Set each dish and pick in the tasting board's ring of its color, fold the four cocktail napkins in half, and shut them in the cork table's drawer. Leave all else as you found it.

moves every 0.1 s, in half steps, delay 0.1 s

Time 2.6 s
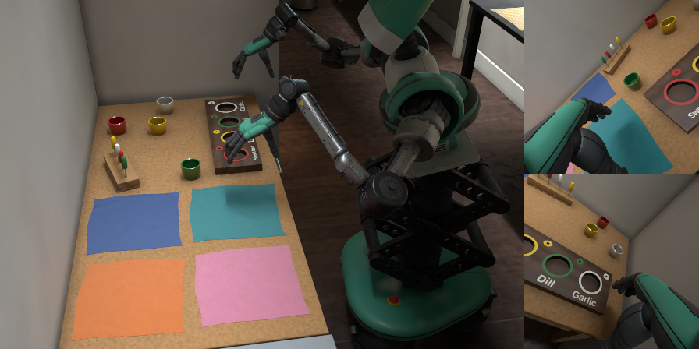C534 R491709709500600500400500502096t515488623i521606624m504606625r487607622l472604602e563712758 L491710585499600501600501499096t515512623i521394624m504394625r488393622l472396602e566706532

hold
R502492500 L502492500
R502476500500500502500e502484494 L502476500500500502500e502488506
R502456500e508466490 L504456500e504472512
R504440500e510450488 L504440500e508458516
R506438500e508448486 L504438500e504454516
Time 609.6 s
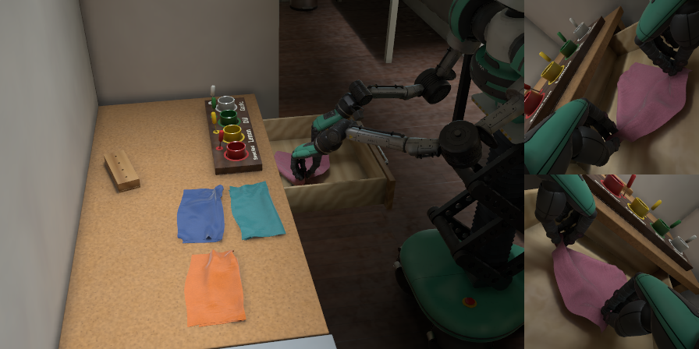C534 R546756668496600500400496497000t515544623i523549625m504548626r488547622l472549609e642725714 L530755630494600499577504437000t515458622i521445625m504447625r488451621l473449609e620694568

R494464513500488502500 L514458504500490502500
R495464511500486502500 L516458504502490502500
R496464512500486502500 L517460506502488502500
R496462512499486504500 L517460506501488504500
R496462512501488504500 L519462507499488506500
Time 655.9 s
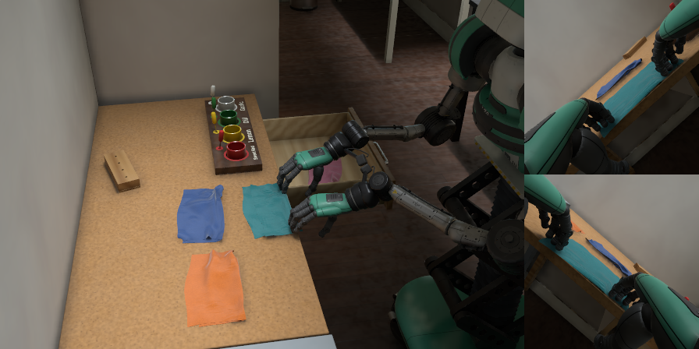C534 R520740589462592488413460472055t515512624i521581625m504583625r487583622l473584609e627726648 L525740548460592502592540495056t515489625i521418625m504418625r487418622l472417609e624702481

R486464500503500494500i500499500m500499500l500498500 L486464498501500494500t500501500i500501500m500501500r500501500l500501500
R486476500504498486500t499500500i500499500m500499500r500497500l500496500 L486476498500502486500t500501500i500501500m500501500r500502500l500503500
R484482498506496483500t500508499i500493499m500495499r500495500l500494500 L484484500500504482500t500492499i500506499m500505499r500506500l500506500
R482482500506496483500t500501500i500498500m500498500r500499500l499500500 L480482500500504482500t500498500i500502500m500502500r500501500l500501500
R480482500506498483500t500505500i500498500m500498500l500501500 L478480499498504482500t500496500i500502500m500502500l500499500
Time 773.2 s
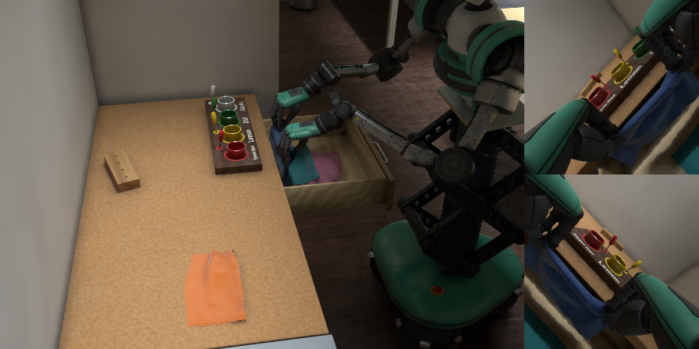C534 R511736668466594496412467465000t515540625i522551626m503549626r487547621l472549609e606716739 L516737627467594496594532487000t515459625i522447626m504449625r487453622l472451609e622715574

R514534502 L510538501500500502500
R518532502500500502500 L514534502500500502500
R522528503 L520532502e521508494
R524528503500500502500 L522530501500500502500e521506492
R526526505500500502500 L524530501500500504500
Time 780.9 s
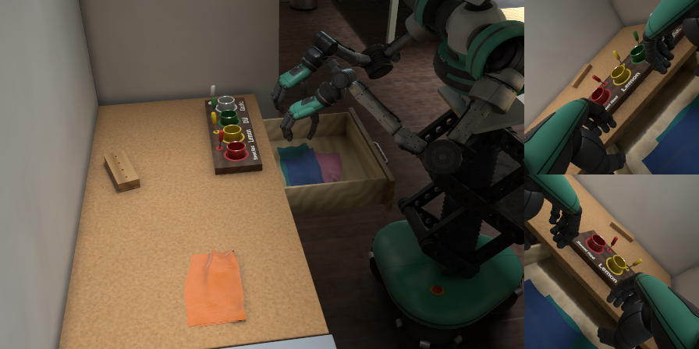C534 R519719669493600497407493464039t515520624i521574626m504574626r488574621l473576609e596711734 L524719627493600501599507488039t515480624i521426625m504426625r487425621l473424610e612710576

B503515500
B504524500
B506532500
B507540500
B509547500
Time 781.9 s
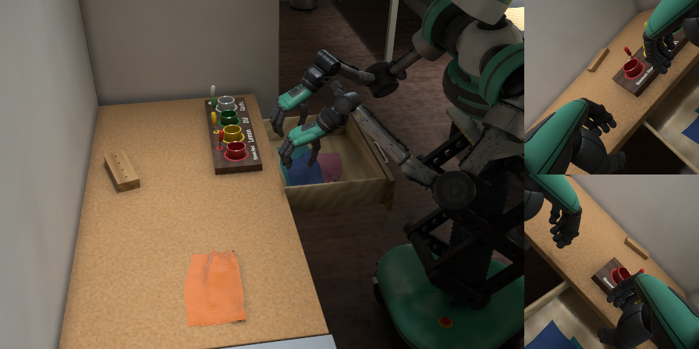C534 R517719630493600497407493464039t515520624i521574626m504574626r488574621l473576609e594711699 L522719588493600501599507487039t515480624i521426625m504426625r487425621l473424610e610710540

B514574500
L500500498 B514576500
B514576500
B514576500
B514574500
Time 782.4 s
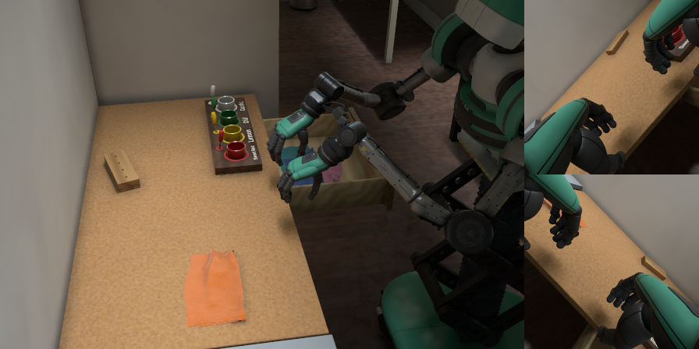C534 R515719591493600498407493464039t515520624i521574626m504574626r488574621l473576609e592711661 L520719550493600501599507487039t515480624i521426625m504426625r487425621l473424610e608710503

B513572499
B513569499
B512566500
B511561500
B510555500
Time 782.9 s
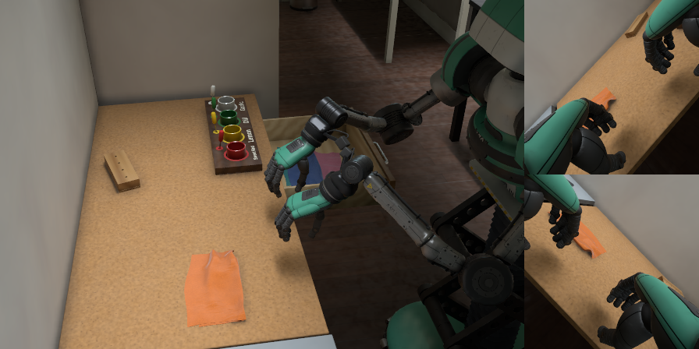C534 R513719556493600498407493465039t515520624i521574626m504574626r488574621l473576609e590711625 L518719514493600501599507487039t515480624i521426625m504426625r487425621l473424610e606710467

B509548500
B508541500
B506534500
B505526500
B503518500
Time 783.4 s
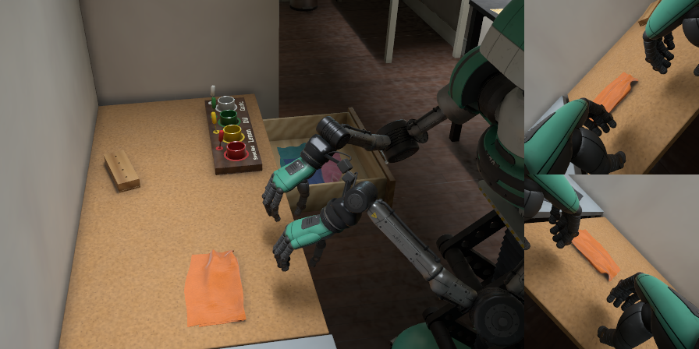C534 R511719534493600498407493465039t515520624i521574626m504574626r488574621l473576609e589711601 L516719492493600501599507487039t515480624i521426625m504426625r487425621l473424610e604710443

B501509500
hold
hold
hold
hold
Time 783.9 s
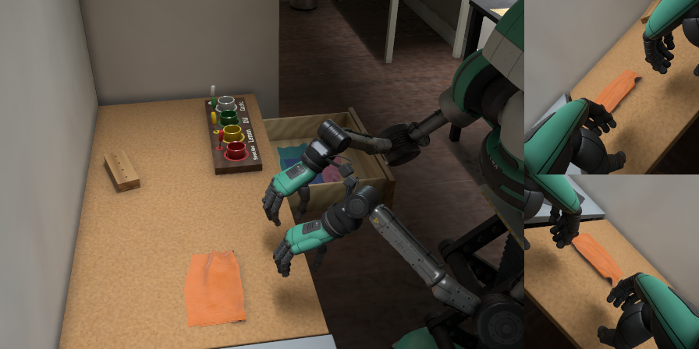C534 R511719531493600498407493465039t515520624i521574626m504574626r488574621l473576609e589711596 L516719490493600501599507487039t515480624i521426625m504426625r487425621l473424610e604710438

hold
hold
hold
R500500500 L498500500
R490500497 L490500497
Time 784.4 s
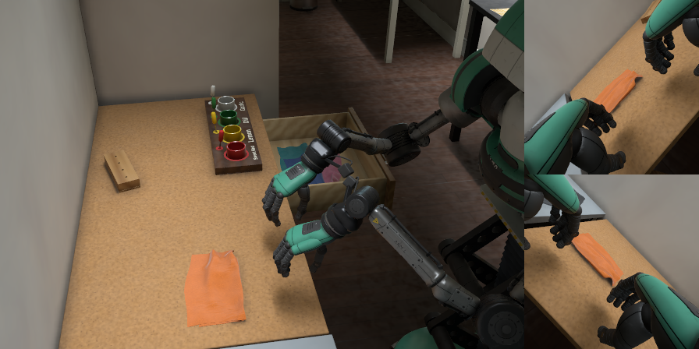C534 R511719530493600498407493465039t515520624i521574626m504574626r488574621l473576609e589711596 L516719489493600501599507487039t515480624i521426625m504426625r487425621l473424610e604710438

R479502491 L477502489
R458504483500500498500 L456506481500500498500
R441510475 L437510474
R429512471500500498500 L425514471
R427518473 L421518471500498498500
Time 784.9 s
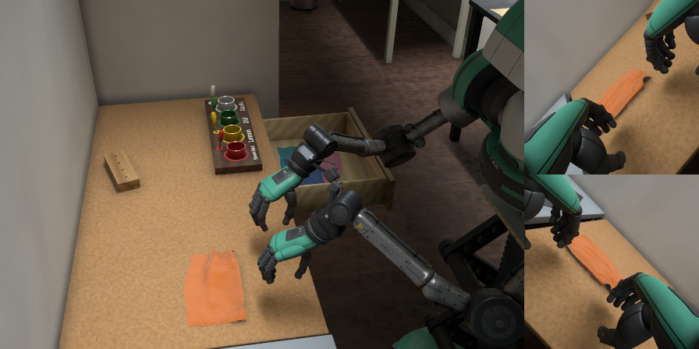C534 R502721527495600498407494465039t515520624i521574626m504574626r488574621l473576609e584709591 L506721485494600501599506487039t515480624i521426625m504426625r487425621l473424610e601707439

R428522475502500500500 L423522473
R432526478502500500500 L426524477500500498500
R442526483500500500500 L438526483
R453524488500500500500e476472479 L449524486
R469518492500500500500e481476494 L465518492
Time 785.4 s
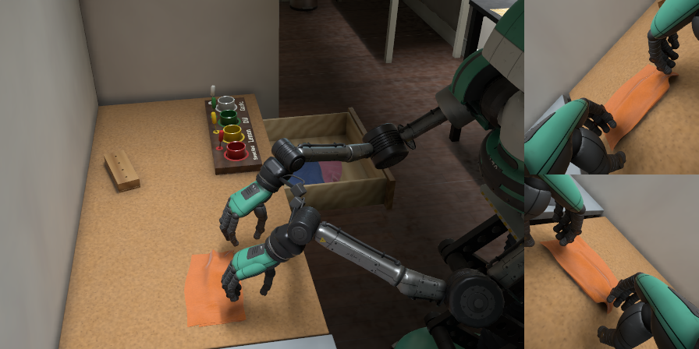C534 R486727521497600499407496464039t515520624i521574626m504574626r488574621l473576609e576702580 L489727479497600501599503487039t515480624i521426625m504426625r487425621l473424610e592700445

R480510498e486482500 L478510495
R492504499e494492501 L490504499
hold
hold
hold
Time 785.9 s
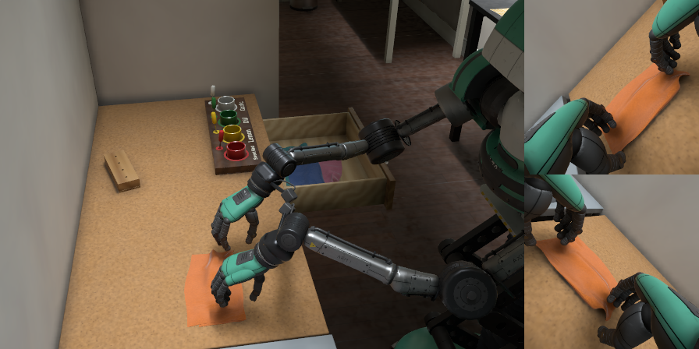C534 R482729520497600499407496464039t515520624i521574626m504574626r488574621l473576609e573698579 L484729478496600501599504487039t515480624i521426625m504426625r487425621l473424610e589698447

hold
R496502500 L500502498
R492506497 L498506498
R487510494 L497514494
R483516492 L495518493
R481520494 L495522491
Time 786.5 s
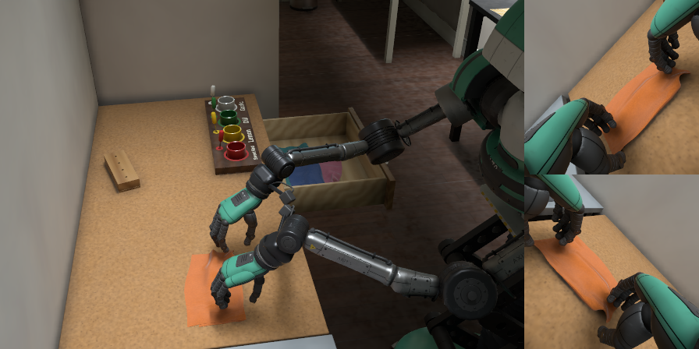C534 R481730520497600499407496464039t515520624i521574626m504574626r488574621l473576609e573698578 L484730478496600500599504487039t515480624i521426625m504426625r487425621l473424610e589698447

R483524494 L495522495
R488522497 L496522496
R494520499 L498518500
R498512500 L500512500
R500508500 L500506500
